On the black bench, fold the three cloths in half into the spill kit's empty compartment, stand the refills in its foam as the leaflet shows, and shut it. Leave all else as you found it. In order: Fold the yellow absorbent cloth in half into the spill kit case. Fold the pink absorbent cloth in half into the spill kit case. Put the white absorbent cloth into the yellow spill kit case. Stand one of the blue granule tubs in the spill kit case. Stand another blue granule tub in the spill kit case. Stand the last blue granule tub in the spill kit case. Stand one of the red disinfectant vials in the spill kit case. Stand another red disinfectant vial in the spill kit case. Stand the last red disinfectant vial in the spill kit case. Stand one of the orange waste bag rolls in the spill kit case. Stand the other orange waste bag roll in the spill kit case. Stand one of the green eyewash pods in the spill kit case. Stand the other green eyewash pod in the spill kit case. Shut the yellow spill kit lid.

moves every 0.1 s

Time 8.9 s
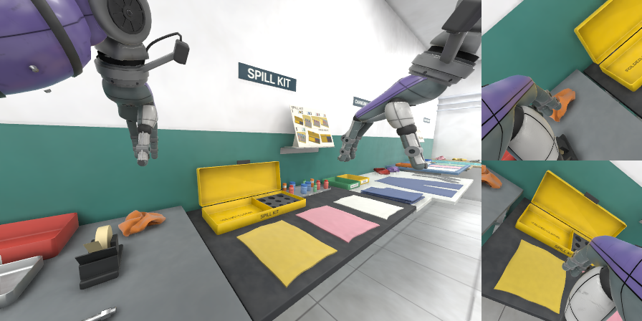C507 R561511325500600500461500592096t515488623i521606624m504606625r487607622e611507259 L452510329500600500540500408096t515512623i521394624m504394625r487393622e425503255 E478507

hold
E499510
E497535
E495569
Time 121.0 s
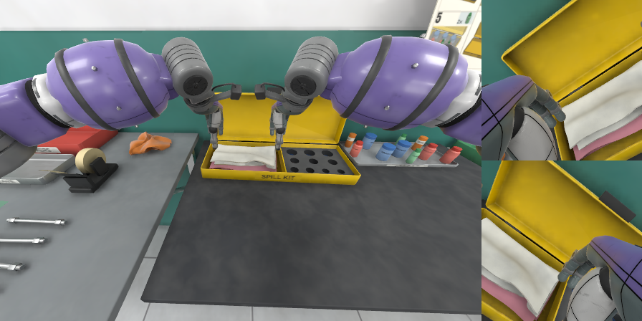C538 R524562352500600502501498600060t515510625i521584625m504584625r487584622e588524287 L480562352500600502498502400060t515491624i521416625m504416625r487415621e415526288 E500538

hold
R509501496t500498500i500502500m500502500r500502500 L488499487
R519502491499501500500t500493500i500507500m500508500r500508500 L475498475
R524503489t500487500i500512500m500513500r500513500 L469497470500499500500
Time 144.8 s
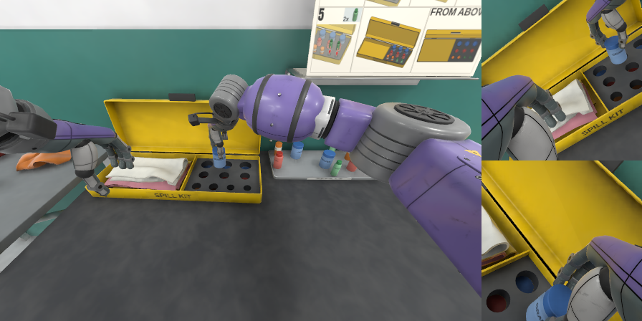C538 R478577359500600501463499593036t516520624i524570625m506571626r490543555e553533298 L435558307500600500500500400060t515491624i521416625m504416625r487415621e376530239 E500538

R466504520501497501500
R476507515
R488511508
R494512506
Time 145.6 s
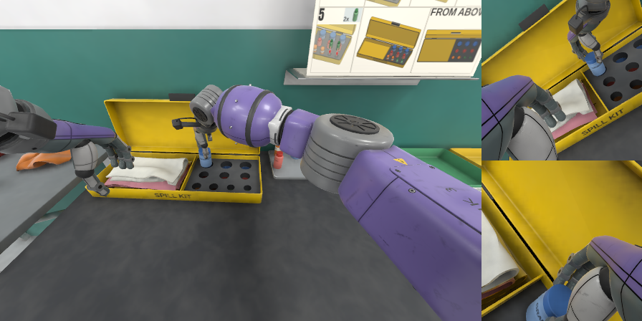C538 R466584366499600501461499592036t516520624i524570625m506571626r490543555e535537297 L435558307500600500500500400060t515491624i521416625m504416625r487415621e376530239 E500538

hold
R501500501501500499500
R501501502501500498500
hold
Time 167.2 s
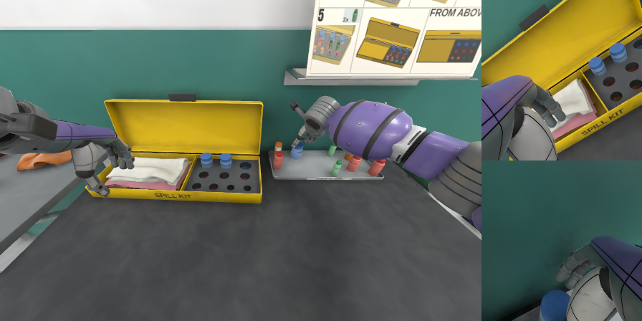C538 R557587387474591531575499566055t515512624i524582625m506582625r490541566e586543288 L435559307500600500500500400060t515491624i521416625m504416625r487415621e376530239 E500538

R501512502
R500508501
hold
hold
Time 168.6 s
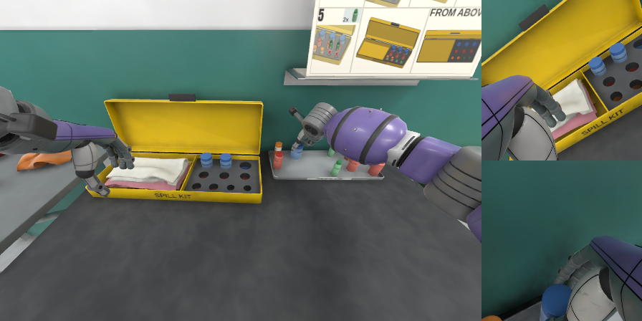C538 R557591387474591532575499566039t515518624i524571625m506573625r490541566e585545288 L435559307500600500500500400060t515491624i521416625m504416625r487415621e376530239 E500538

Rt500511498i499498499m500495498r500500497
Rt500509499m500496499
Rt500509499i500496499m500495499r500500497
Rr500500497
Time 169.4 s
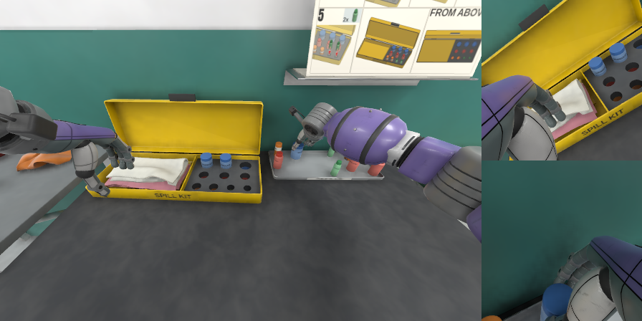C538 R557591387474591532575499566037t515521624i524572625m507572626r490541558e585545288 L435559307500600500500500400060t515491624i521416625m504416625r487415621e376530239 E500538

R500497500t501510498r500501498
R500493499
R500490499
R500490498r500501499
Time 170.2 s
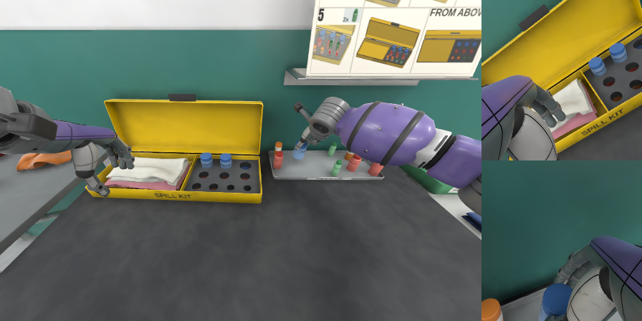C538 R556584379473591531573498569036t516521624i524572625m507572626r490543556e593542284 L435559307500600500500500400060t515491624i521416625m504416625r487415621e376530239 E500538

R498493467499495500500
R498493467499495500500
R493492467499494500500
R485492468499492500500
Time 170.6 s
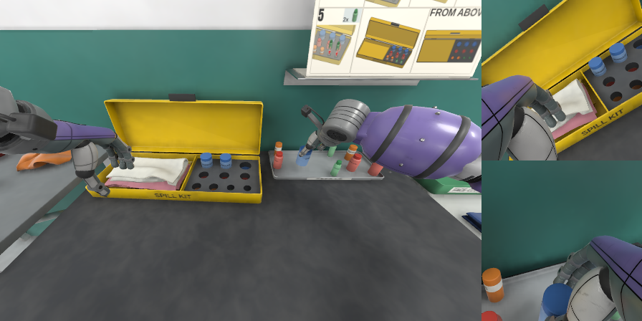C538 R554581363471591528567498575036t516521624i524572625m507572626r490543556e603541276 L435559307500600500500500400060t515491624i521416625m504416625r487415621e376530239 E500538

R479490470500491500500
R477489470500490500500
R473491477499491500500e503493498
R467496488499492500500
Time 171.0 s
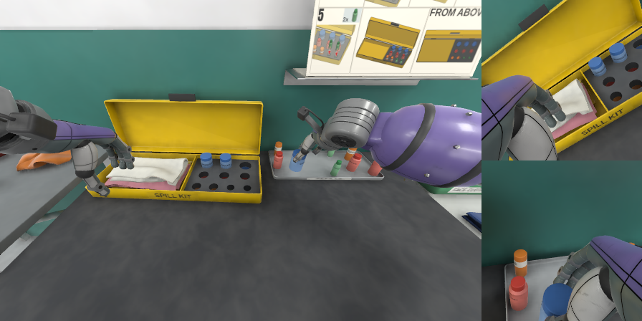C538 R543577352467591524556498583036t516521624i524572625m507572626r490543556e606539273 L435558307500600500500500400060t515491624i521416625m504416625r487415621e376530239 E500538

R460499495499493500500
R459500498499494500500
R459499498500494501500
R460499498500494501500
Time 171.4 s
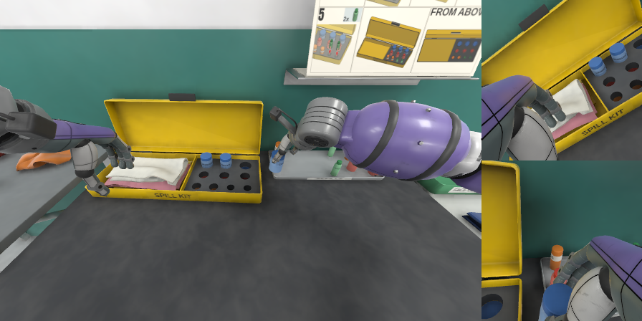C538 R528576350465591521549499587036t516521624i524572625m507572626r490543556e598539280 L435558307500600500500500400060t515491624i521416625m504416625r487415621e376530239 E500538

R461500501500494500500
R464500509500496500500
R465501514500497500500
R467501516500498500500
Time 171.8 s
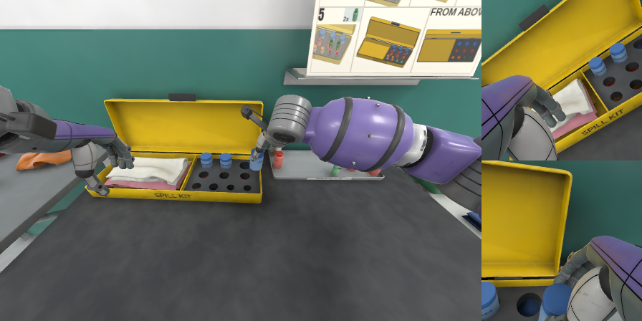C538 R510577354464592518543499590036t516521624i524572625m507572626r490543556e586540288 L435558307500600500500500400060t515491624i521416625m504416625r487415621e376530239 E500538

R474502516500498500500
R484504518
R493505518
R496506518
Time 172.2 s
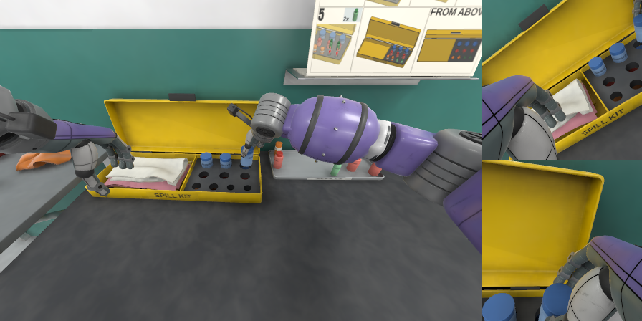C538 R504578361464592517542499591036t516521624i524572625m507572626r490543556e577540293 L435558307500600500500500400060t515491624i521416625m504416625r487415621e376530239 E500538

R497507515
R499508508
R500509503
R500509501
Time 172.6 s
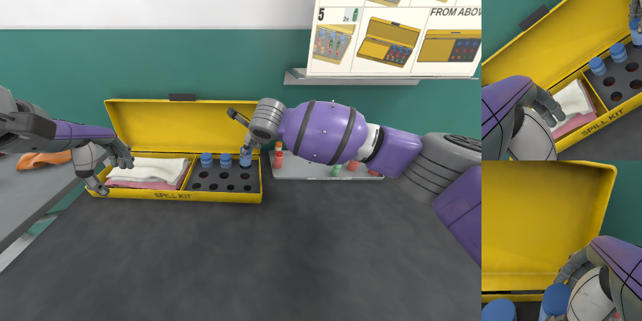C538 R503582365464592518542499591036t516521624i524572625m507572626r490543556e575542293 L435558307500600500500500400060t515491624i521416625m504416625r487415621e376530239 E500538

R500507500
R500504500t500509499m499494498
hold
hold
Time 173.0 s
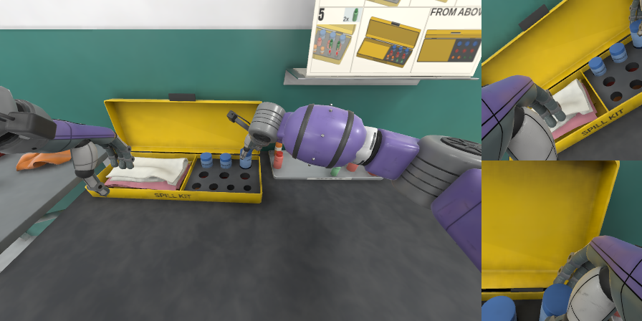C538 R503584365464591518542499591036t515521624i524571625m506572625r490543556e575543293 L435558307500600500500500400060t515491624i521416625m504416625r487415621e376530239 E500538

hold
R500501500500500499500
R499502500500500498500
R499502500
R500503500
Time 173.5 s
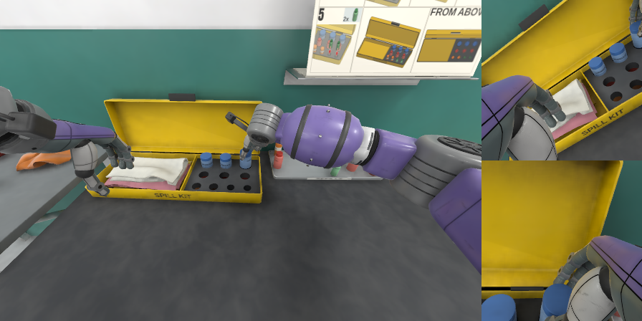C538 R503584365465592518542498591036t515520624i524571625m506572625r490543556e574543294 L435558307500600500500500400060t515491624i521416625m504416625r487415621e376530239 E500538

R500504500
R500504500
R500504500
R500506500
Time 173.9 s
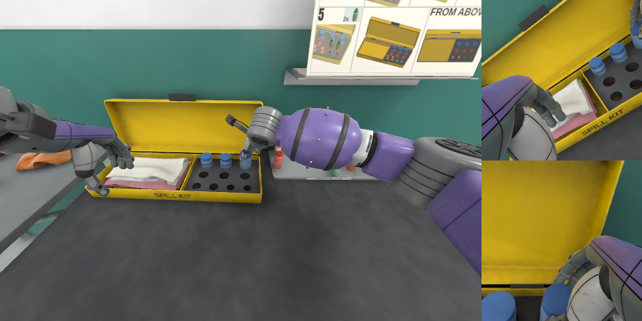C538 R503586365465592518542498591036t515520625i524571625m506572625r490543556e574544293 L435558307500600500500500400060t515491624i521416625m504416625r487415621e376530239 E500538

R500507500
R500507500
R500507500
R500507500
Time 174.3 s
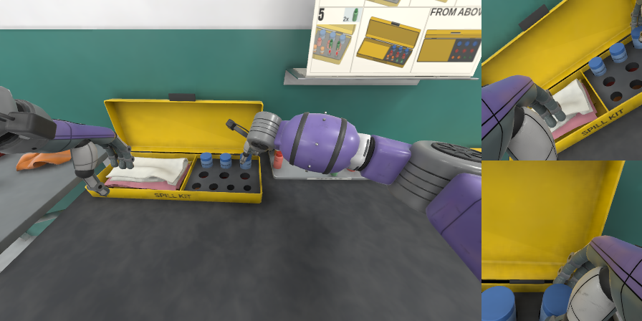C538 R503589365465592518542498591036t515520625i524571625m506572625r490543556e574545293 L435558307500600500500500400060t515491624i521416625m504416625r487415621e376530239 E500538

hold
hold
Rt499510498
hold
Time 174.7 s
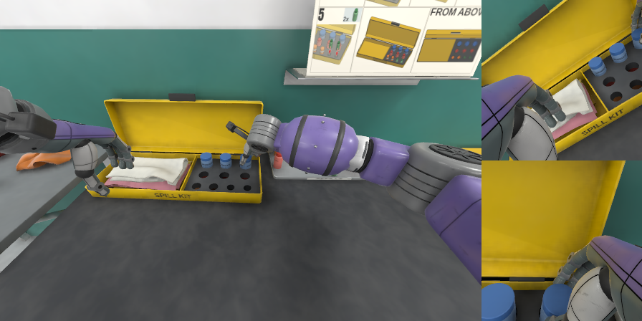C538 R503590365465592518542498591036t515521624i524571625m506572625r490543556e574546293 L435558307500600500500500400060t515491624i521416625m504416625r487415621e376530239 E500538

R500500500t499507499i500497500m500496499
Rt500502500i500499500m500498500
Rt501499500i500501500m500501500
Rt501499500i500502500
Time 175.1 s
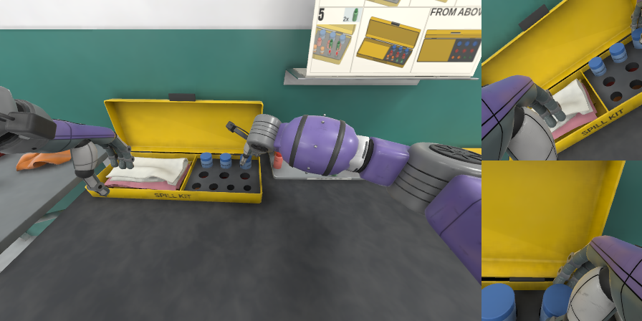C538 R503590365465592518542498591038t515519625i524572625m506573626r490543556e574546293 L435558307500600500500500400060t515491624i521416625m504416625r487415621e376530239 E500538

Rt501498500i500502500m500502500
Rt500498500i500503500m500502500
Rt500497500i500503500m500503500
Rr500499504
Rr500498506
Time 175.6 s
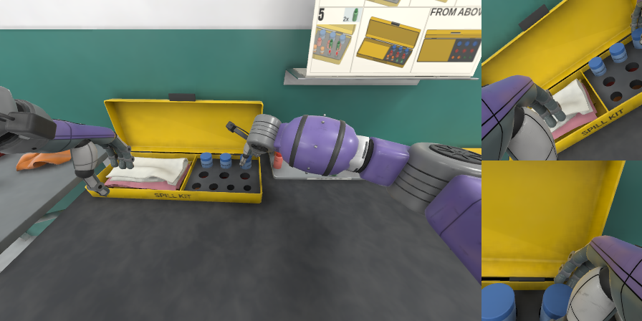C538 R503590365465592518542498591046t515516625i524576625m506577626r490542558e574546293 L435558307500600500500500400060t515491624i521416625m504416625r487415621e376530239 E500538

Ri500501500r500498507
Rr500499505
Rr500500503
R500499499r500500502
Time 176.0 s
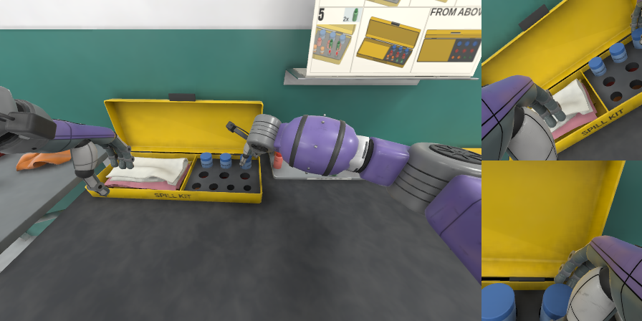C538 R503590365465592518542498591046t515516625i524577625m506577626r490541565e574546293 L435558307500600500500500400060t515491624i521416625m504416625r487415621e376530239 E500538

R500493499m501500500
R500486500
R500483500
R500484500
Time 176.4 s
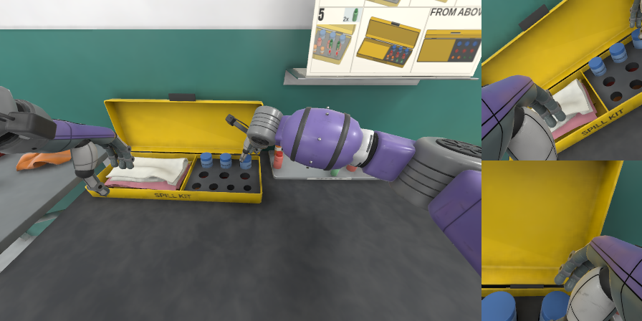C538 R503586365465592518542498591046t515516625i524577625m507577626r490540566e574544293 L435558307500600500500500400060t515491624i521416625m504416625r487415621e376530239 E500538

R500489500
hold
hold
hold
R507497493498497496500t500502500i499499500m500498500
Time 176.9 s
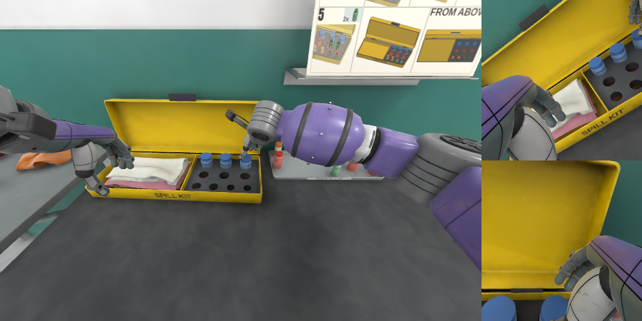C538 R503583365465592518542498591046t515516625i524577625m507577626r490540566e574542294 L435558307500600500500500400060t515491624i521416625m504416625r487415621e376530239 E500538

R514493486497493493500t500507499i499497500m500496499r500500499
R518491483497491492500t500502500i500499500m500499500r500500501
R518493484496490491500t500505499i500497500m500497499r500500499
R522496492496490491500t500499500i500499500m499500500r500500501e516487493
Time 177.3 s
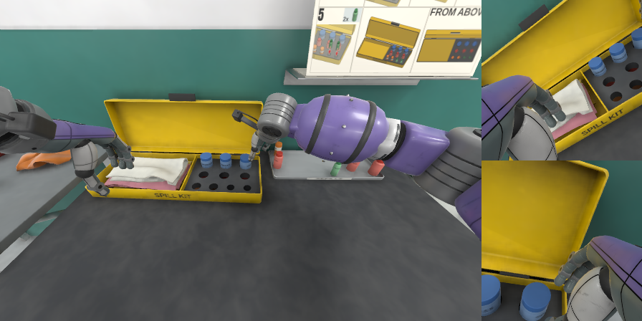C538 R510580358475596510530498595040t515520624i524575625m507574625r490540566e581538291 L435558307500600500500500400060t515491624i521416625m504416625r487415621e376530239 E500538

R526499500497490492500
R530500504498490492500m500501500
R530501504498490492500
R530501504499490491500
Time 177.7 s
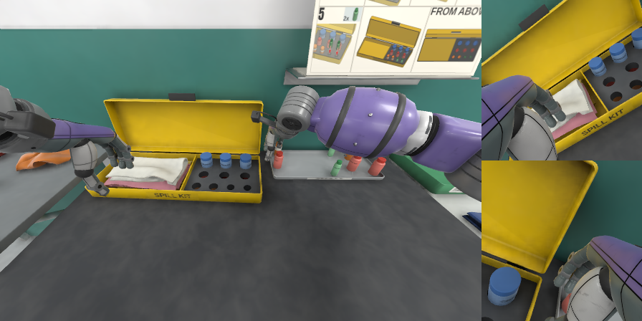C538 R523580358486599504515498599040t515519624i524574625m506574625r490540566e588535288 L435558307500600500500500400060t515491624i521416625m504416625r487415621e376530239 E500538

R528501505499490492500
R521503513499492493500
R512506521499494495500
R507508525500494495500
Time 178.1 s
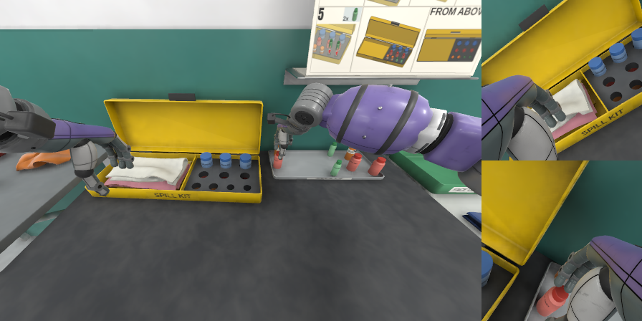C538 R532581364496600501503499600040t515519624i524574625m506574625r490540566e589534287 L435558307500600500500500400060t515491624i521416625m504416625r487415621e376530239 E500538

R506508523500495496500
R504509515500497497500
R501510506
R500512502
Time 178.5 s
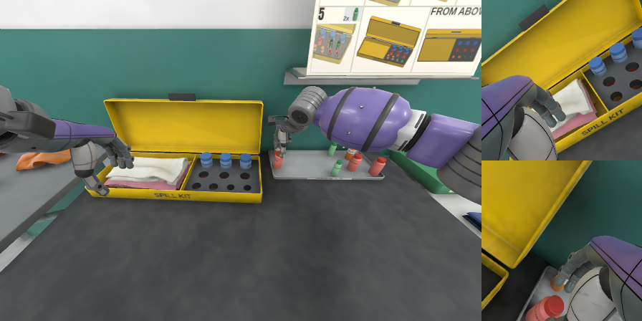C538 R534585370500600501498499600040t515519624i524574625m506574625r490540566e585536289 L435558307500600500500500400060t515491624i521416625m504416625r487415621e376530239 E500538

R500511501
R500508500
hold
hold
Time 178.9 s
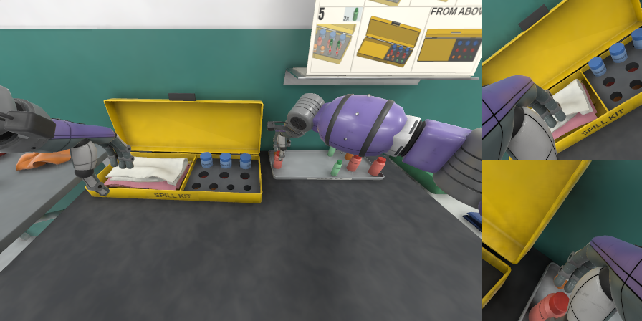C538 R534588371500600501498499600040t515519624i524574625m506574625r490540566e585537289 L435558307500600500500500400060t515491624i521416625m504416625r487415621e376530239 E500538

hold
Rt500505500i500495500m500496500
hold
Ri500495500m500496500
Rt500503500i500495500m500496500
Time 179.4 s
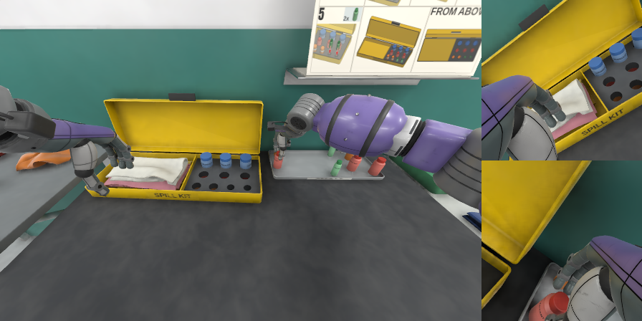C538 R534588371500600501498499600031t515524624i524569625m506570625r490540566e585537289 L435558307500600500500500400060t515491624i521416625m504416625r487415621e376530239 E500538

Rt500503500i500495500m500496500
Rt500503500i500495500m500496500
Rt499504500i500495500m500496500
Ri500495500m500496500
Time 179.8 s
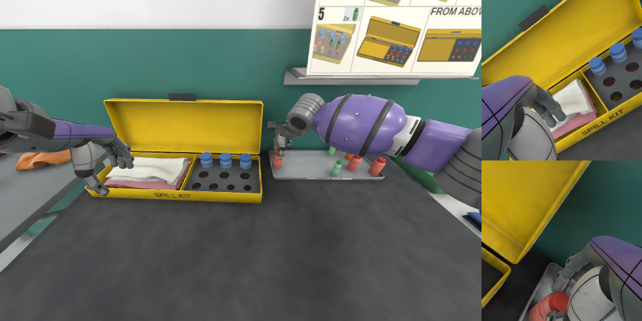C538 R534588371500600501498499600022t515527624i524562625m506565625r490540566e585537289 L435558307500600500500500400060t515491624i521416625m504416625r487415621e376530239 E500538

Rt500504500i500495500m500496500
Rt500501500i500499500m499500500
Rt501506499i500498499m500499499r500500499
Rt501510497i499497498m500497498r500500497
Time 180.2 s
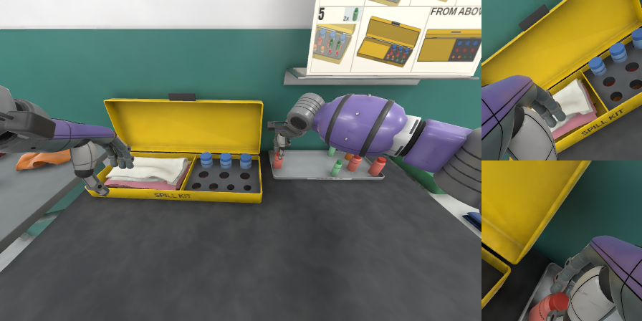C538 R534588371500600501498499600019t515528625i524561626m506564625r490540566e585537289 L435558307500600500500500400060t515491624i521416625m504416625r487415621e376530239 E500538

Rt501507498i499497499m500498499
Rm500497499r500500497
Rr500500497
Rr500500497
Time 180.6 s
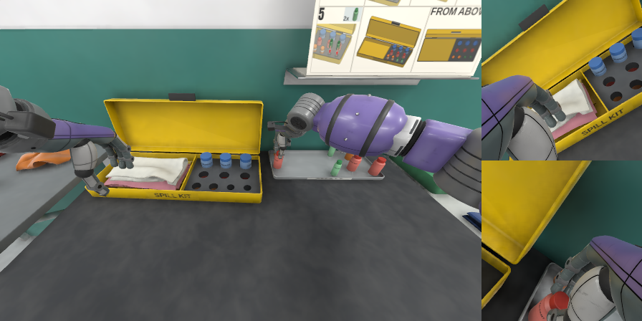C538 R534588371500600501498499600018t515529624i524561626m506564625r490541562e585537289 L435558307500600500500500400060t515491624i521416625m504416625r487415621e376530239 E500538

Rr500500497
hold
Rr500501498
R500498500
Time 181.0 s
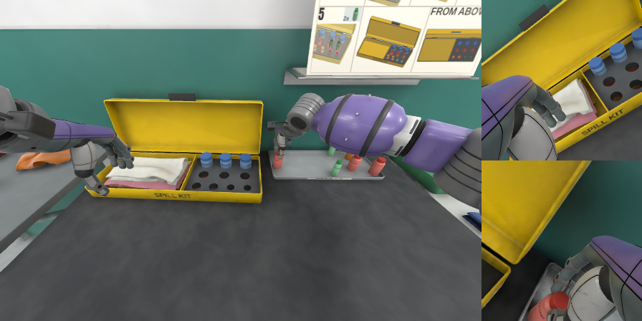C538 R534588371500600501498499600018t515529624i524561626m506564625r490541559e585537289 L435558307500600500500500400060t515491624i521416625m504416625r487415621e376530239 E500538

R500493500
R500488500
R500487499
R499488494
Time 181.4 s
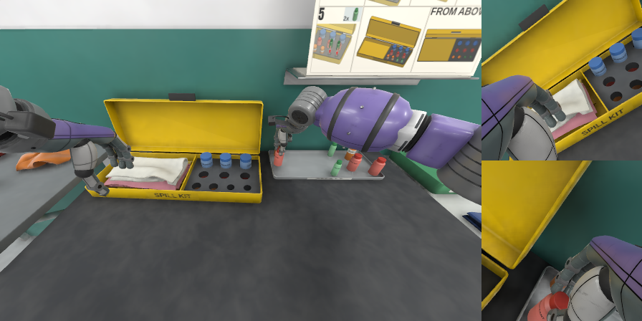C538 R534584370500600501498499600018t515529624i524561626m506563625r490541558e585536289 L435558307500600500500500400060t515491624i521416625m504416625r487415621e376530239 E500538

R497487487501500500500
R495487481
R494488478
R494488478500500499500
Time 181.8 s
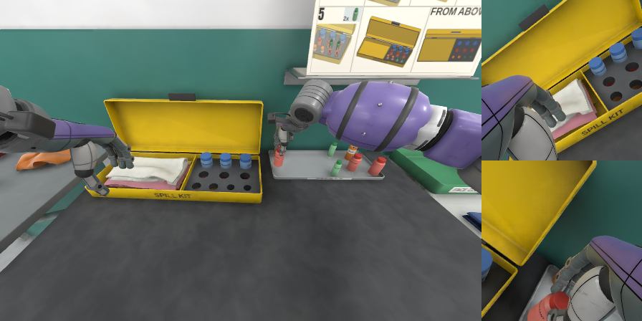C538 R532579363500600502498498600018t515529624i524561626m506563625r490541558e589533287 L435558307500600500500500400060t515491624i521416625m504416625r487415621e376530239 E500538

R494488478501500499500
R488490479501498499500i499495499r500501499
R475494480500496500500i500496499m500498500
R465496480499494500500
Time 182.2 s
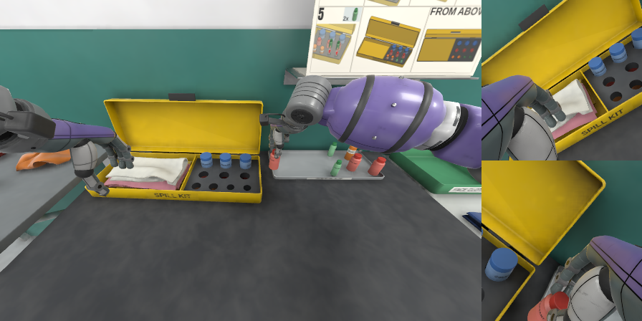C538 R524575353501600504494496600018t515529624i524561626m506563625r490542557e590531286 L435558307500600500500500400060t515491624i521416625m504416625r487415621e376530239 E500538

R462497481499493500500
R459497485500492500500e480493511
R454499492500492500500
R451500498499491500500
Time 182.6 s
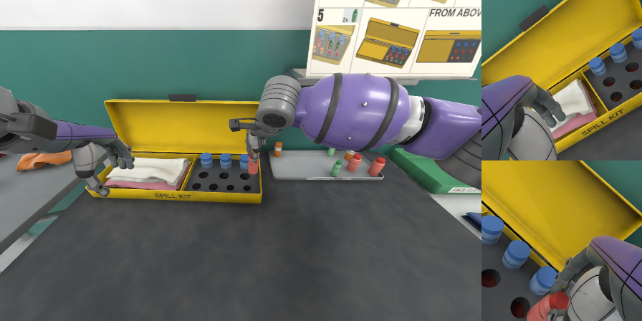C538 R506575348501600503482497598018t515529624i524561626m506563625r490542557e581530291 L435559307500600500500500400060t515491624i521416625m504416625r487415621e376530239 E500538

R451502500499492500500
R449500499500491501500
R449500499500491501500
R454502501500493500500
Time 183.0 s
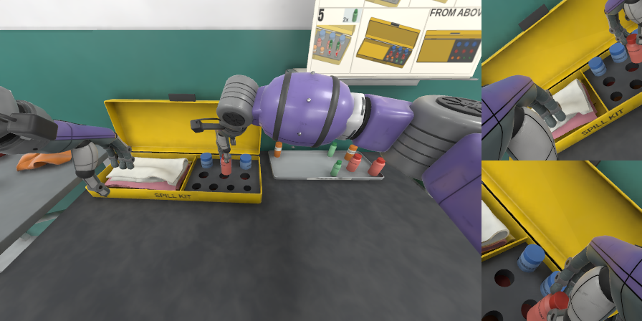C538 R487575347500600503471498596018t515529624i524561626m506563625r490542557e565530296 L435559307500600500500500400060t515491624i521416625m504416625r487415621e376530239 E500538

R461504505501495500500t501507499i499495498m500497499
R465505508501496501500t501508498r500500499
R466506508500496501500
R473507506t501510497i499494498m500495498r500501499
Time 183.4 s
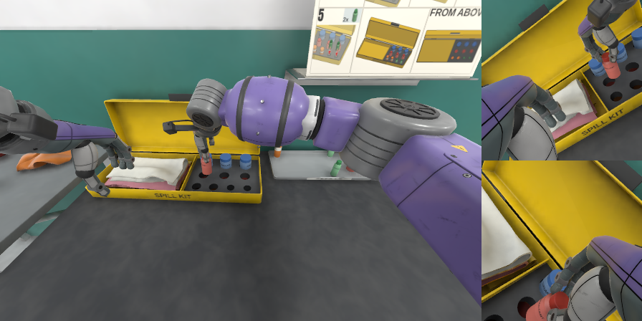C538 R469577350500600502464498593017t515530624i524560625m506563625r490543556e550531298 L435559307500600500500500400060t515491624i521416625m504416625r487415621e376530239 E500538

R485509505501499500500t501509498
R493510504
R496510503
R497507502
